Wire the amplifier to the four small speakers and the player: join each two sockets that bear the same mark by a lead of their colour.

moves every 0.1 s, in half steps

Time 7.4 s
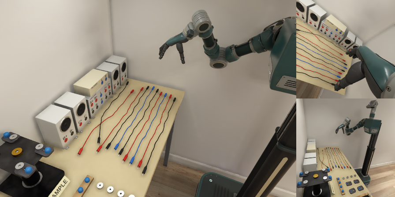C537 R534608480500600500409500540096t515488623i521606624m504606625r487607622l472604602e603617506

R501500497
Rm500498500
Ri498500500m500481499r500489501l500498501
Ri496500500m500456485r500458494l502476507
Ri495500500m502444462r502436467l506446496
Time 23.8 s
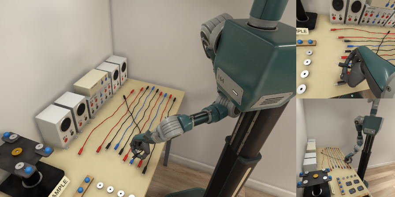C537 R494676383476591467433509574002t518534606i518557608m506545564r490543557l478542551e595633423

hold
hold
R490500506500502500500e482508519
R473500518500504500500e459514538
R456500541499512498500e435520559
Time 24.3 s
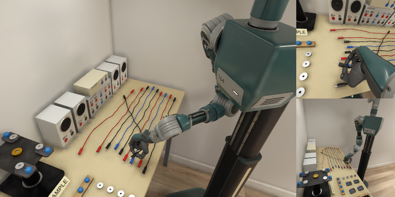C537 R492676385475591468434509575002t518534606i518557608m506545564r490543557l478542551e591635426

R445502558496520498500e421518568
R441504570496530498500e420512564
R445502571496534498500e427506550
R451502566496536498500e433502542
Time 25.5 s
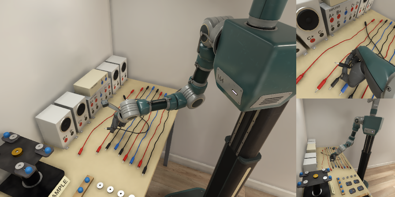C537 R461679424458589482500520598002t518534606i518557608m506545564r490543557l478542551e557638441

R442512553496538501500e442498476
R435516551496536501500e434494475
R430520547496534501500t500505498i501494497e427490476
R432522541497526500500i502493496r500500499
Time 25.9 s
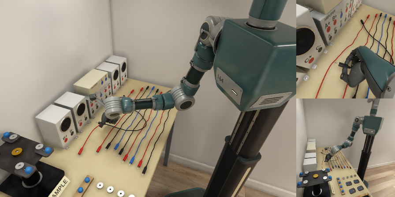C537 R447682436454588490525524594002t518534606i518556608m506545564r490543557l478542551e543637436

R440520531498518501500t500507497i502492496m500500499
R457514521498510501500t500508496i501491495
R474508512t501509496i501491495
R490504506t501508496i501492495
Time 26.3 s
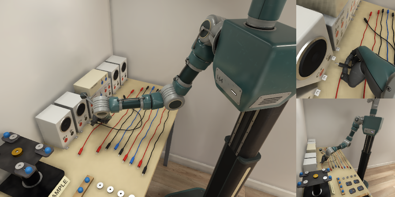C537 R437686441453588493533525591002t517534606i518556608m506545563r490543556l478542551e533634434

R498500501t500505498i501494497r500501499
Rt500504498i501495497r500501500
hold
Rt501504498m500500501
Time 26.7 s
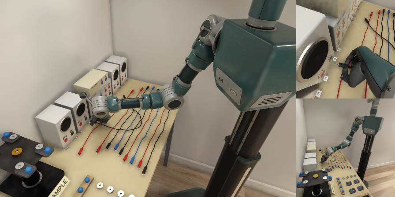C537 R436686441453588493533525591002t517534606i518556608m506545563r490543556l478542551e533634434

hold
hold
hold
hold
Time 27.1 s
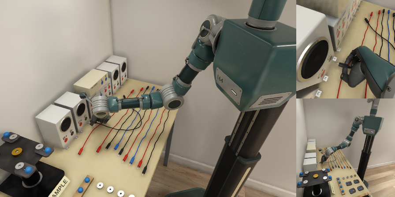C537 R436686441453588493533525591002t518534606i518556608m506545563r490543556l478542551e533634434

R495496507502504499500
R491496514502508496500
R488496513502506496500
R490498506
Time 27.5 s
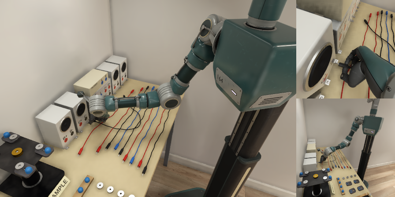C537 R434686444455589495537523590002t518534606i518556608m506545563r490543556l478542551e530633433

R491496502
R493496501
R496498501
R496500501
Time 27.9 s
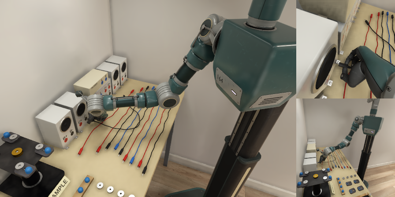C537 R433686444455589495537523590002t518534606i518556608m506545563r490543556l478542551e528632433

hold
hold
hold
R494496500t501508496i502491495m500499501r500499501l501500501
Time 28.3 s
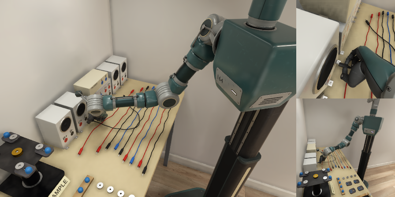C537 R432686444455589495537523590002t518534606i518556608m506545563r490543556l478542551e527632433

R490496501t501513493i503487492
R486494502t502516491i504484489
R486496502t503518490i504482488m500501499r499500499
R486496502t503521487i505480485l500500499
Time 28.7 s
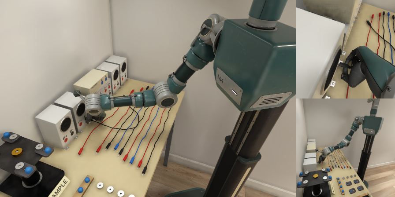C537 R430686445455589495537523590001t517535606i519556608m506545564r490542557l479542552e525631433

R481494503t504523485i505477483
R478494506t505526482i506475480r500501499
R478494506t506528480i507473477
R483492504
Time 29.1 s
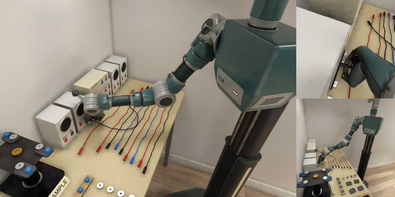C537 R429686445456590495537523590000t516536605i518557608m506545563r490543556l478542551e523630432

Rt506527480
hold
hold
R494496502t503515491i503484490
R504498499t501500500i500499500
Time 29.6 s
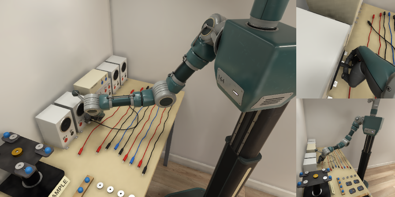C537 R429686445455589495537523590000t516536605i519557608m506545563r490543556l478542551e523630432

R507498499t500499500i500501500
R507496499t499498500i499502500
R510490499t500498499i500502499
R518482500t500497500i500502500
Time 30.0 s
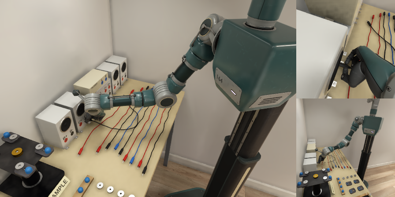C537 R430684445455589495537523590004t516533605i518559608m506545563r490543556l478542551e525631433

R543474500502502499500t500493501i499507500m500499504r500498503l500499503e531512518
R569470506503506497500t501496501i499506500m500500506r500499503
R597470532506512498500m500500506r500498507l501498506
R608472563510518496500m500500506r500500504
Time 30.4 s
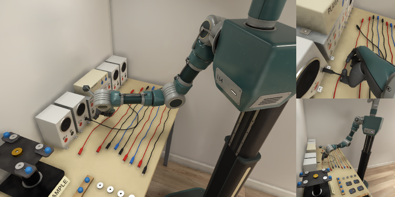C537 R445679449456590501542520588012t517529606i517566608m506545569r490541561l479540555e535634437

R601480592512524495500m500499505r500499503l500500503
R584490612512528492500i500499500m500499504r500500502l500500502e548500549
R568500627513530491500r500500502l500500502e529492552
R556506632515530490500r500500502l501499502e516488549
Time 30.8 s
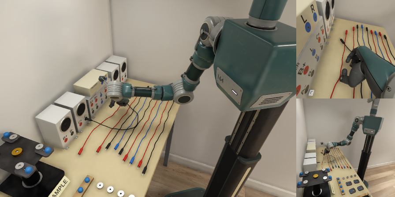C537 R462677473462591516559510580011t517529606i517565608m506544574r490541564l478539558e547635446

R550516631513528491500r500500502e507486544
R543524629512526492500e497484542
R531534618509520492500r500499501
R520540599508514493500
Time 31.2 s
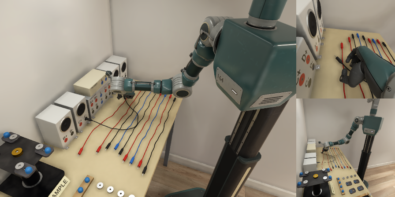C537 R469683499472592528572501569011t517529606i517565608m506544574r490541566l479539559e547632455

R508536567
R503526537
R500510516
hold
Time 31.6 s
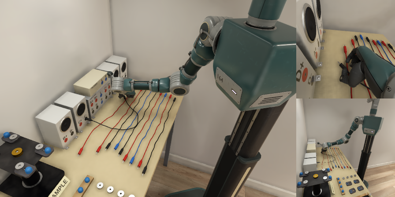C537 R470688507473591530573499568011t517529606i517565608m506544574r490540566l479539559e544631457

hold
hold
R499512496500504500500
R499526496
R499530496
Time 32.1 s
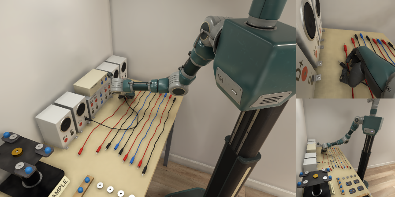C537 R469691507473592530574499567011t517529606i517565608m506544574r490540566l479539559e543631456

R502524499
R503512497
hold
hold
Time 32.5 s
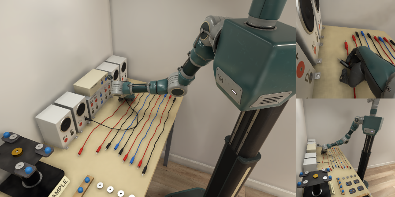C537 R469694507473591530574499567010t517529606i518565608m506544574r490540566l479539559e542631455

hold
R503502500t501505500i501495500
R503502503
hold
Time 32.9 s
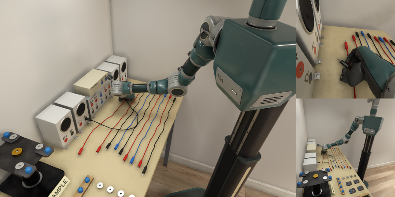C537 R469694507473591530574499567006t518532606i518562608m506544574r490540566l479539559e542631455

Rt500502500i500495500
Ri500495500
R502498499t500499499i500498499
R506492495t500504497i501494497m500500498r500500498l500501498
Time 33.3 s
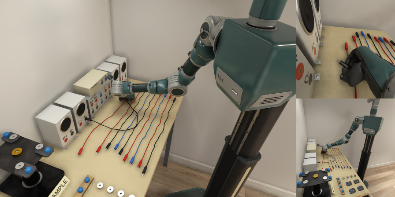C537 R470694507473591530574499567004t518533607i518559608m506544574r490540566l479539559e542631455

R513482491498498501500t501508496i502491495m500500497r500500497l501500497
R524466487495492504500m500500497
R530452479494484508500t501504499i501496498m500500497r500500497l501500497e569504522
R522448465492476509500t500503499i500497499m500500497r500500497
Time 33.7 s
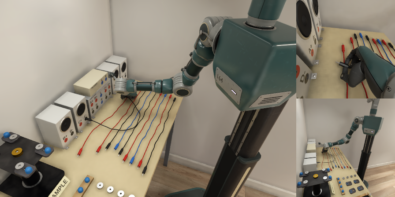C537 R473688505469591526570503571001t518534605i519557607m506544570r490540563l479539556e551632457

R509452455489470509500i500496499m500500497l500500498
R485470449487468509500t501505498i501495498m500500497r500500497l500500498
R468486451487468509500t501504498m500500497l500500498
R452502460487470509500t501503499i501496498m500500497r500501497l500501498
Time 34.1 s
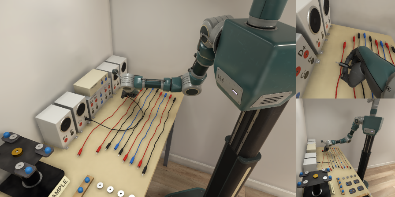C537 R470681495460591511553513584001t518534606i519557608m507544567r490540559l479539554e559632459

R441512475488470508500m500500497
R440520491488474505500m500501498l500501499e466490516
R446522502490480504500t500504498i500496497r500501499l500501499e463488519
R461516507494488502500i501495497m500501499
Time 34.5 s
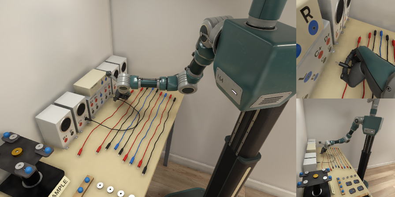C537 R458685491456589496536522590002t518534606i519557608m507544564r490541557l478541552e554631461

R476510505t501506497i501494496r499501499l500501499
R490504501t501505498i501495497r499501499
Rt501502499i500497498
Rr500501500
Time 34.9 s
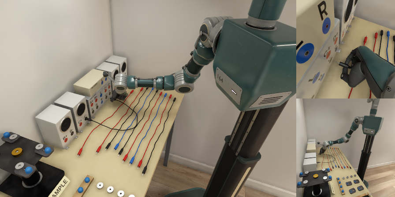C537 R454687492455589494534523591002t517534606i519557607m507545563r490542556l478542551e550630461

hold
R500498500500500503500i501496498
R491496502501502504500
R483496504501502504500
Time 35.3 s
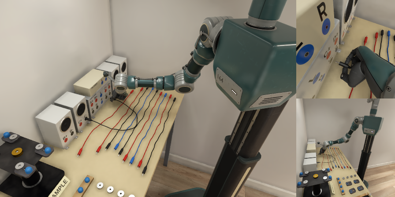C537 R454686493454589495534523591002t518534606i519558607m507545563r490542557l478542551e550630461

R481496503501502504500
R487496503
R494498502
R497498503
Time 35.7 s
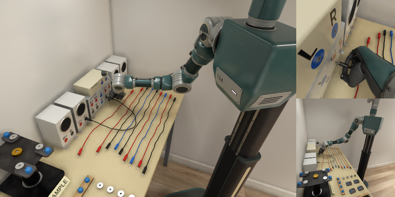C537 R450686494452588495535524591002t518534606i519558607m507545563r490542557l478542551e547630460

hold
hold
hold
R496498501500502500500t500506497i501493496m500500502r500500501l501500501
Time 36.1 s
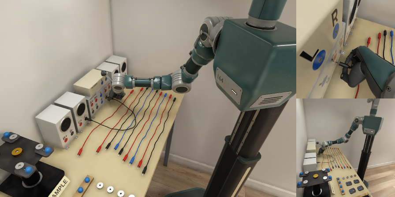C537 R450686494452588495535524591002t518534606i519558607m507545563r490543557l478542551e547630461

R490498504500504500500t501511495i502489494
R485498505500504500500t502514493i503486492m500500501
R484498503t503516491i503483489m500500499r500500499
R484498503t504519489i504481487l500500499
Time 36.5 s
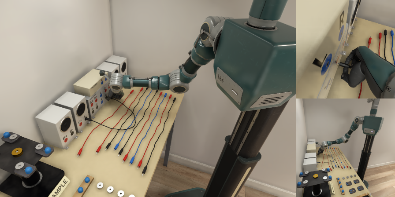C537 R448687495453588496537524590001t516536605i519557607m507545564r490542557l479542552e544629460

R481494503500500500500t505521487i505479485r500501498
R479492503t505524485i505477482m500500499
R476494505t506526482i506475479
hold
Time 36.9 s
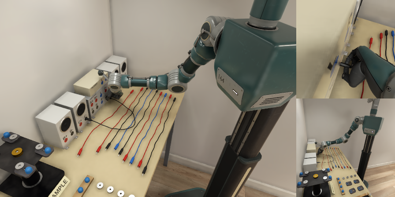C537 R447687495453588496538524590000t514537605i518558607m507545563r490543556l478542551e541629459

R484492503i506475479
hold
hold
R496494501t503514492i503485491
R506496500t500499500i500499500
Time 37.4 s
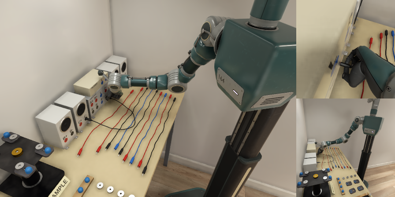C537 R447686495453588496537524590000t515537605i518558608m507545563r490543556l478542551e541629459

R507498499i500501500
R506496498t500498500i500502500
R509490498t500498500i500502500
R517482498t500497499i500502499
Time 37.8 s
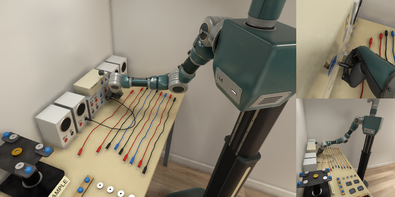C537 R447686495453588496537524590003t514534605i518560608m507545563r490543556l478542551e543629460

R539478496502508499500t501493501i499507499m500499504r500498504l500500502
R559476494504518499500t502494501i499506500m500499506r500499503l500499503e538508501
R577478497507534496500m500500506r500498507l501498506e537510491
R582478506509548492500m500500506r500500504e524512485
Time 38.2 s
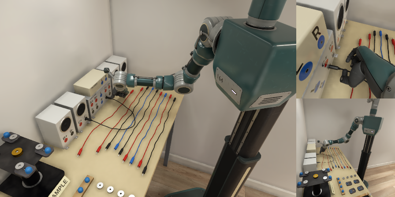C537 R458681495454589504548521585012t516528606i518566608m507544568r490542560l478540554e551631460

R575482520509554492500t501500500m500500505r500500504l500500503e504510480
R563488533509556489500m500499504r500500502l500500502e486506483
R549494547509558489500r500500502l500500502e462496490
R540502558508558488500m500500501
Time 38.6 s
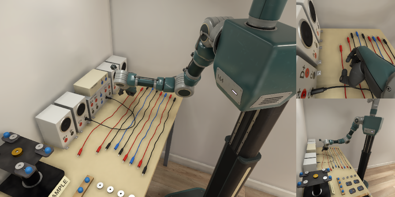C537 R472679502466590526578512561012t517528606i517566608m507543573r490541564l478540558e549632456

R531508566505558488500r500499501
R526516570504556486500r500499501l500499501
R521524570504550489500
R518532564502540490500r500500501
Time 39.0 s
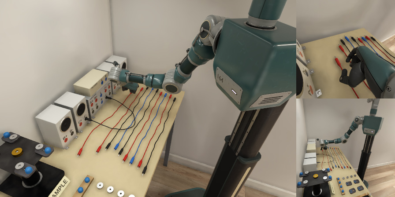C537 R478683517486591538596503527012t517528606i517566608m507544574r490540565l478539559e535627458

R515528548500524494500r500500501
R512520529500510497500
R508510512
hold
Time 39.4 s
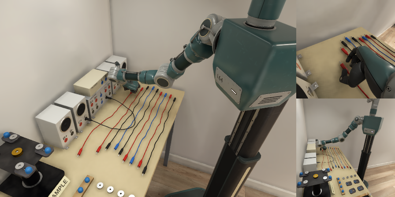C537 R480688524493592539599500516012t517528606i517566608m507544574r490540566l478539560e527622460

hold
hold
R502514496
R502528496503500500500
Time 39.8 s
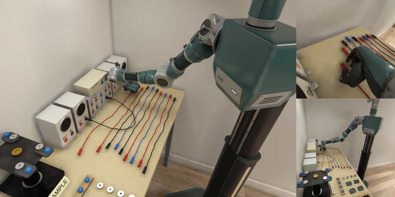C537 R480690524493592539599501516012t517528606i517566608m507544574r490540566l478539560e526622460

R503530495
R503524497
R503512497
R504502499
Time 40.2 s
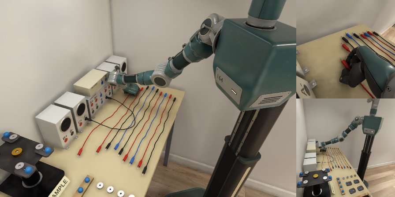C537 R480694524493591540599500516012t517528606i517566608m507544574r490540566l478539560e523621460

hold
hold
Rt501502501i500497500
R503500497t500504500i500495500
hold
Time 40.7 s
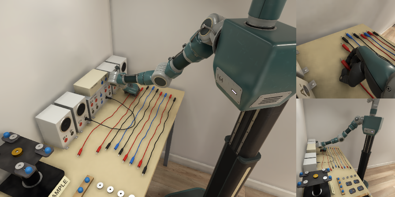C537 R480694524493591540599500516008t518530606i518563608m507544574r490540566l478539560e524621460

Rt500503500i501495500
Ri501495500
Rt500502500
Rt500499500i500499500
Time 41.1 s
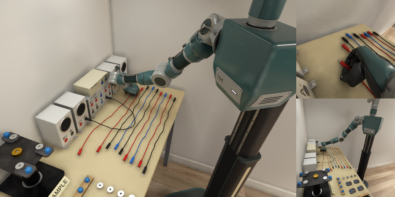C537 R480694524493591540599500516005t518532606i519559608m507544574r490540566l478539560e523621460

Rt500503498i500497498m500500498r500500498l501501498
Rt501506497i501494496m500500497r500500497
Rt501508497i501493496m500500497l501501497
Ri501493498m500500497r500500497
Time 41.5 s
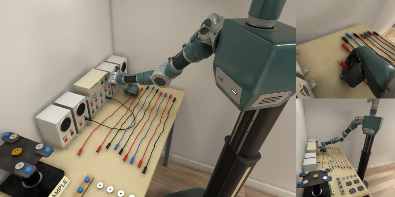C537 R480694524493591540599500516002t518534605i519558606m507544571r490540563l479540557e523621460

Rt500503500i500496500m500500497r500500497l500500498
R503496497t500502500i500497500m500500497l500500498
R506490498500498500500t501503499i501496498m500500497r500500497l500500498
R510482496498494501500t501502499i501497498m500500497l500501498
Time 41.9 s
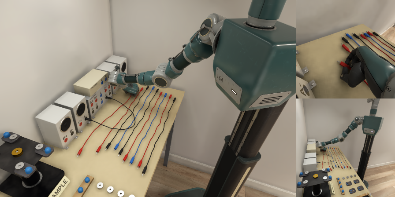C537 R480693524493591540599500517002t518534606i518558608m507544567r490540560l479540555e524622459

R513470494500486503500m500500497r500500497l500501498
R516464491500476506500t500502499m500500497r500501498l500501498
R515462490498468507500m500501498l500501498
R511462488497464505500t500503498i500495497r499501499e578520514
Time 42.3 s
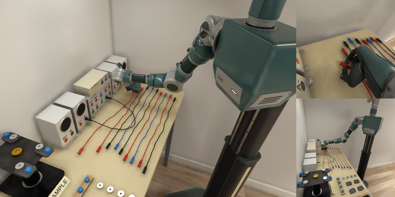C537 R482686522483591537594504534002t518534606i519558608m507544564r490541558l478541552e538628460

R501464486498462507500t500502499i500496498r499501499e568510518
R494470484498460507500
R486478483495460507500r500501499
R480486483495460507500
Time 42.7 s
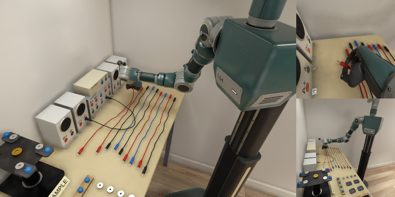C537 R480681519470591528580509559002t518534606i518558608m507545564r490542557l478542552e551629462

R475492487495462507500
R474498491494462505500
R470502496494462505500
R470504499494460505500
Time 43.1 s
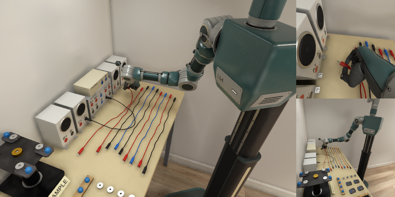C537 R473681517460591515561514578002t518534606i518558608m507545564r490542557l478542552e556629465

R469506503494462505500e511486528
R467510505494462505500t501503498e504484529
R467512508495466504500t501502499m500500499r500501499e494484524
R470512508497472503500t501503499e489486518
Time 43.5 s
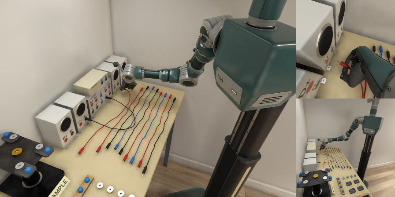C537 R466683518456590500539519590002t518534606i518558608m507545563r490543556l478542552e557626470

R474510507497484503500t500504498i501495497
R483508504498492501500t500503499i501495498l500500499
R491504502t500502499i501496499
hold
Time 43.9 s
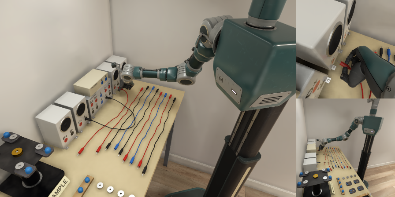C537 R462685519456590497534520592002t518534606i519558608m507545563r490543556l478542551e554625471

Ri500497498m500500501l501500501
Rr500500501
R502498499
R502500499500494500500
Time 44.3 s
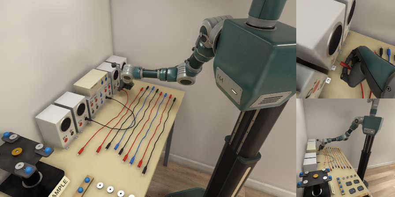C537 R462685519456590497534520592002t518534606i518558608m507545564r490543557l479542552e554625471

R499500498500488500500
R500500500500486500500
R500500500500486500500
R499500498
